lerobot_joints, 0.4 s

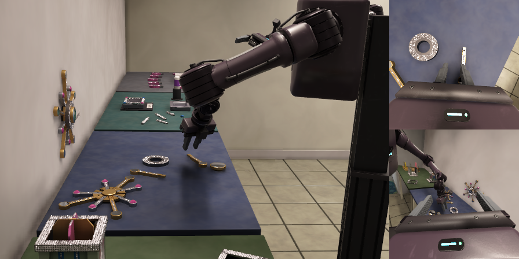R joints 79 128 -96 122 -2 72 -131, 330 -346 398, 40 91 -7, 85 -35 39, 110. L joints 63 23 -92 97 -47 -36 -80, 470 -69 70, 36 -36 -86, -70 -71 0, 30. Torso joints 805. Base. Camera 36 1344 539, 28 -92 -27, -96 -29 3
{"right_j1.pos": 78.6, "right_j2.pos": 128.4, "right_j3.pos": -95.6, "right_j4.pos": 121.7, "right_j5.pos": -2.3, "right_j6.pos": 72.4, "right_j7.pos": -131.3, "right_grip.pos": 100, "left_j1.pos": 63.3, "left_j2.pos": 23.1, "left_j3.pos": -91.7, "left_j4.pos": 97.5, "left_j5.pos": -46.5, "left_j6.pos": -36.5, "left_j7.pos": -80.3, "left_grip.pos": 27, "t1.pos": 805.2, "forward.pos": 0.0, "left.pos": 0.0, "turn_left.pos": 0.0}

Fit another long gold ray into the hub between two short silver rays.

{"right_j1.pos": 78.7, "right_j2.pos": 128.5, "right_j3.pos": -95.3, "right_j4.pos": 122.0, "right_j5.pos": -2.4, "right_j6.pos": 72.2, "right_j7.pos": -131.0, "right_grip.pos": 100, "left_j1.pos": 61.6, "left_j2.pos": 17.9, "left_j3.pos": -95.2, "left_j4.pos": 93.9, "left_j5.pos": -42.8, "left_j6.pos": -39.2, "left_j7.pos": -79.3, "left_grip.pos": 27, "t1.pos": 803.8, "forward.pos": 0.0, "left.pos": 0.0, "turn_left.pos": 0.0}
